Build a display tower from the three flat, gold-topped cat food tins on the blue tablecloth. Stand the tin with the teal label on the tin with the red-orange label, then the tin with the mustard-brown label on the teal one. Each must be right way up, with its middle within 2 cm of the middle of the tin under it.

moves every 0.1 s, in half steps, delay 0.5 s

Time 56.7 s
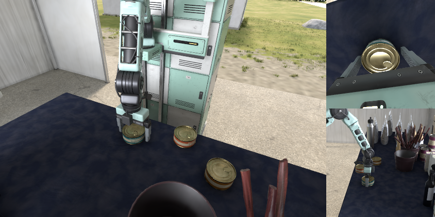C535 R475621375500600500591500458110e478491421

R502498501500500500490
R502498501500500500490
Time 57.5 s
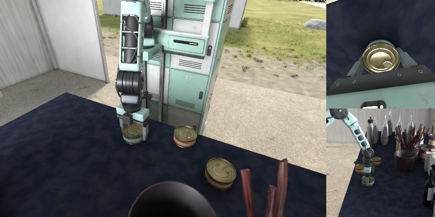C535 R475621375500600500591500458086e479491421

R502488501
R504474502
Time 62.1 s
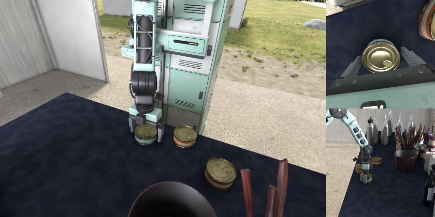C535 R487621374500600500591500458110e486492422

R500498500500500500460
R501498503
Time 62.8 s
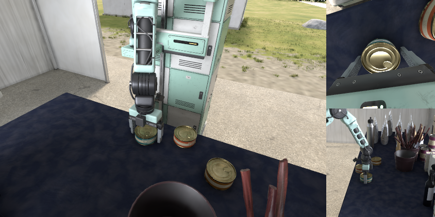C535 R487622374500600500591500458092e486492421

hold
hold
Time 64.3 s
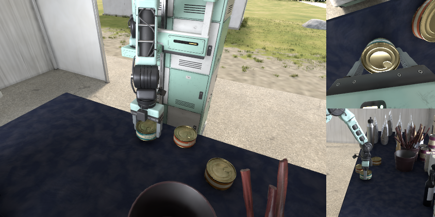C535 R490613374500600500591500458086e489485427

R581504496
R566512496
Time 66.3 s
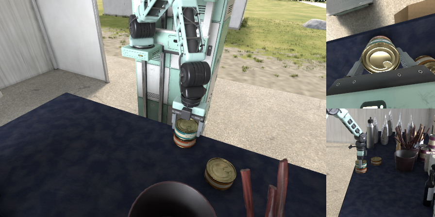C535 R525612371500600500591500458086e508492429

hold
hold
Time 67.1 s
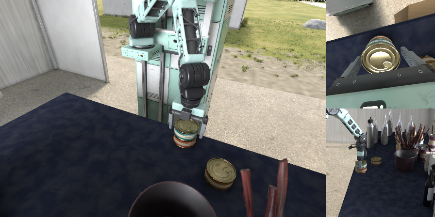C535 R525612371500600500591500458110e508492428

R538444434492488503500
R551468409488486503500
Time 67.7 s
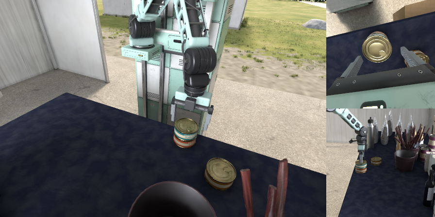C535 R528599367499600497592500461110e507487432

R550528413483480503500
R536538433485482504500
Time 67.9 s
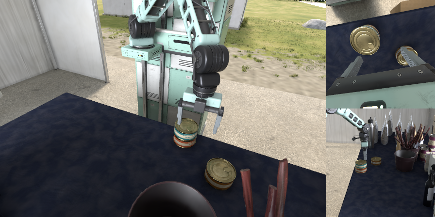C535 R533596357498600493594499466110e509490430

R525542452486484502500
R513536473486486502500
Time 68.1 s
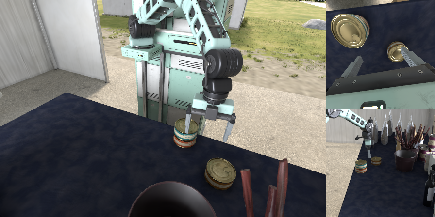C535 R538597348497599489596499472110e512498427

R508526488488488501500
R504512497493492501500
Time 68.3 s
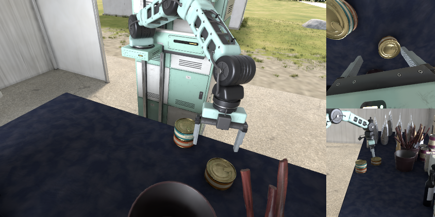C535 R543599338497599484598499478110e515508423

hold
hold
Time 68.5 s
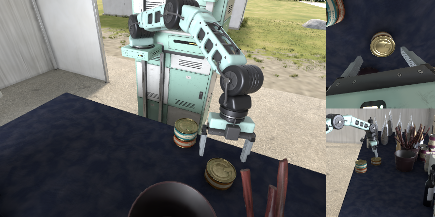C535 R547604331497597478599500486110e517522419

hold
R499510502
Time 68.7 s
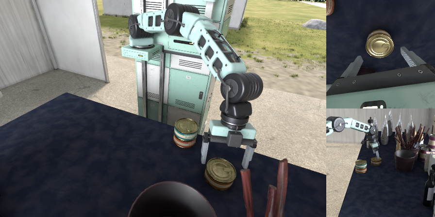C535 R548606329497597474599500489110e517523419

R499524502
R499542502
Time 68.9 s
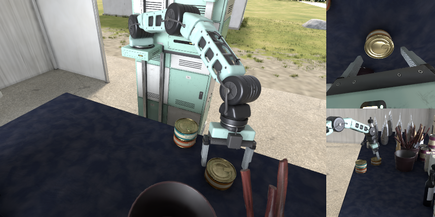C535 R548608329498596473600500491110e517523419

R502550501
R502550501
R499540502
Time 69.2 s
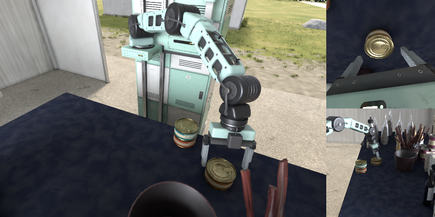C535 R548608329498596473600500491110e517523419

R499526502
R499518502
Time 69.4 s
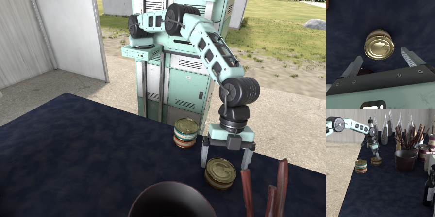C535 R548610329498596473600500491110e518524419

hold
hold
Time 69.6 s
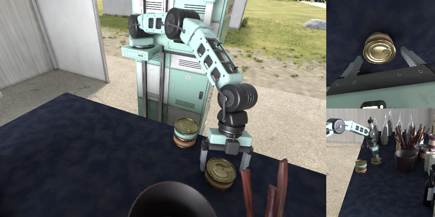C535 R548616329498596473600500491110e518529418

hold
R501498503500500500460
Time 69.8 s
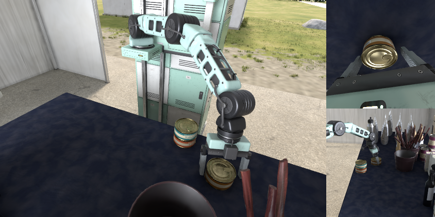C535 R548619329498596473600500491110e518531418

R501498503500500500460
R501498503500500500460
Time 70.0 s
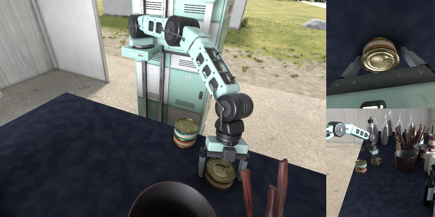C535 R548621329498596473600500491110e518532418

hold
R500498500500500500460
R500498500500500500490
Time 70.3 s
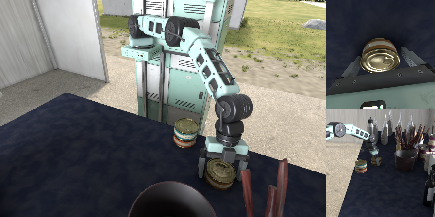C535 R548622329498596473600500491110e518532418

R500498500500500500490
R499498502500500500490
hold
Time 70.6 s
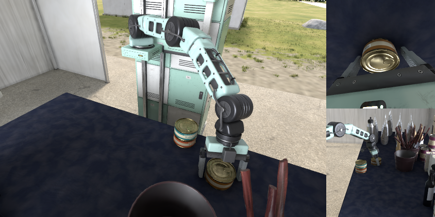C535 R548622329498596473600500491108e518532418

hold
hold
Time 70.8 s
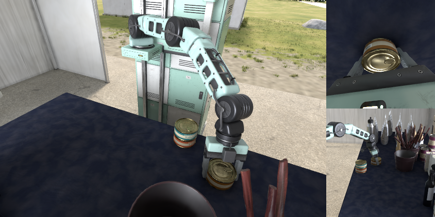C535 R548622329498596473600500491086e518533418

hold
hold
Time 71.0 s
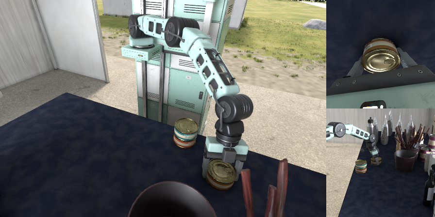C535 R548622329498596473600500491086e518533417

R501486503
R500470504
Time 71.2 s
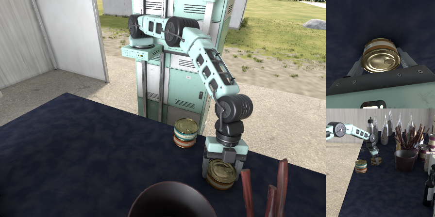C535 R548622329498596473600500491086e518533418

R499442506
R493422514
R483408532
R473408553
R462420573
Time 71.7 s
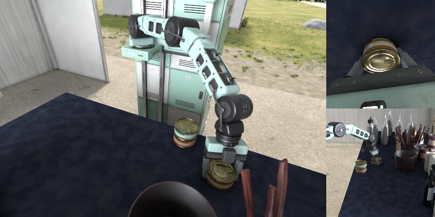C535 R548621329498596473600500491086e518531418

R455438587
R448458597
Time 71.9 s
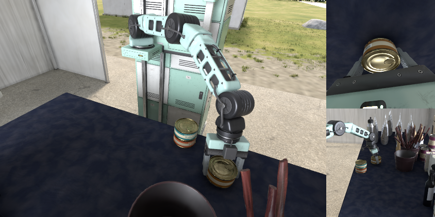C535 R548617329498596473600500491086e518528418

R445470602
R447484599
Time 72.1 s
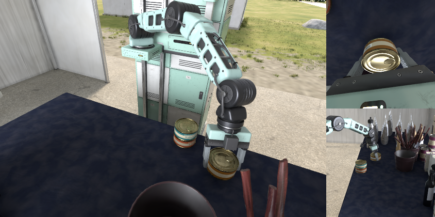C535 R547609332498596473600500491086e517518420

R450494593
R455504581
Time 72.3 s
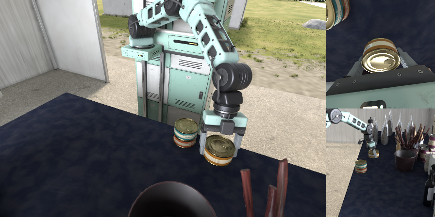C535 R543600338498596472600499492086e516505425

R466512563
R479516539
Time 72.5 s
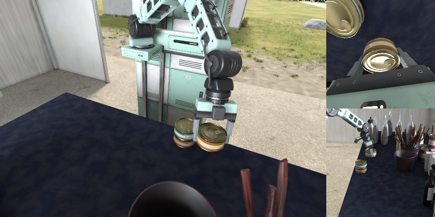C535 R538596347498596472600499492086e514493431

R490518522
R497510507
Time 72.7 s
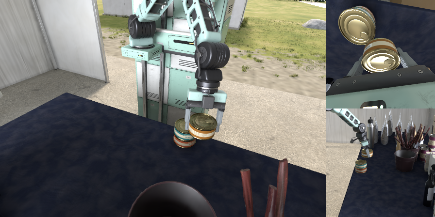C535 R533594357498596472600499492086e512485436

hold
hold
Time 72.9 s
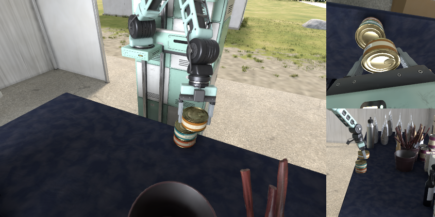C535 R528595365498596472600499491086e510479440

R501506503499500502500
R501512503
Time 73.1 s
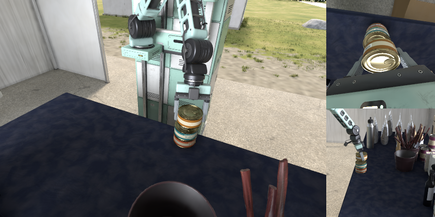C535 R526597370498596473600500491086e510478441

R501516503
R499514502
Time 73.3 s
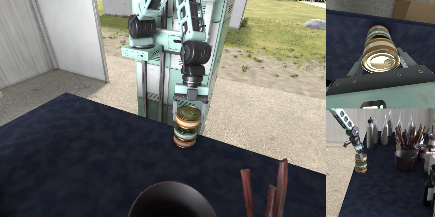C535 R525598370498596473600500491086e510478441

R499510502
R499506502
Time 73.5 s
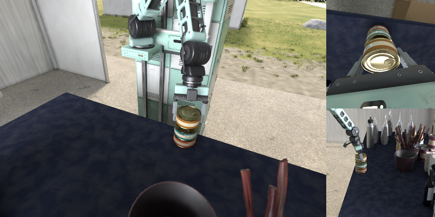C535 R525598370498596473600500491086e510478441

hold
hold
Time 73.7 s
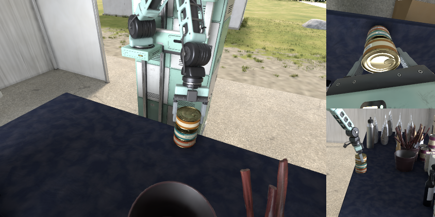C535 R525599370497596473600501491086e511479441

hold
R502500501500500500524
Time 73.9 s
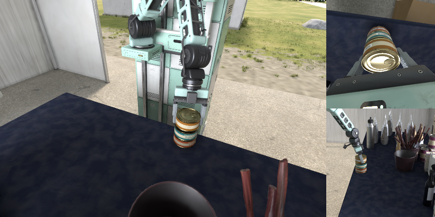C535 R525601370497596473600501491086e511480440

hold
hold
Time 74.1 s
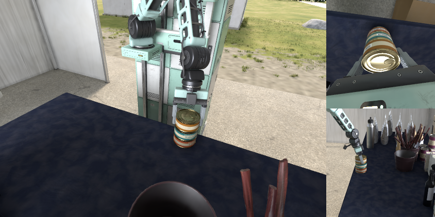C535 R525602370497596472600500491086e512480440

hold
R499496502
R499486502
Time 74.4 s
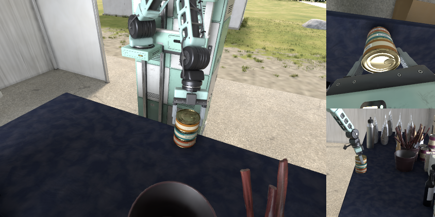C535 R525602370497596472600500491086e511481440

R499474502
R502450501
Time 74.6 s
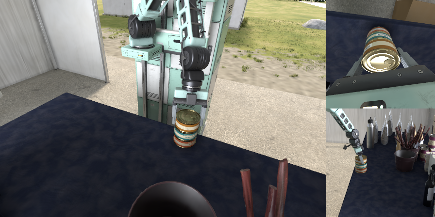C535 R525602370498596472600500491104e511481440

R501430503
R497410512
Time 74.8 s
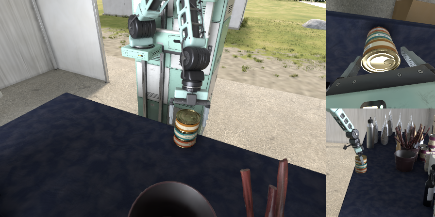C535 R525602370497596472600500491110e511481440

R492406523
R487414538
